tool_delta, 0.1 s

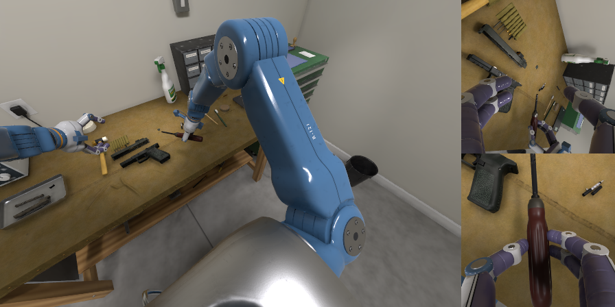R -201 529 523, -39 90 18, 26 -8 96, 22, tips 0 -20 145, 12 19 146, -12 19 146. L -467 402 406, 2 63 78, 10 -77 63, 69, tips 0 43 145, 12 -43 145, -12 -43 145. Camera 620, 1 79 62, 100 -1 0

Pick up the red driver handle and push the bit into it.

R460519518496499502486t500528486i500478491m500478491 L500500500500500500499t500500499i500500500m500500500
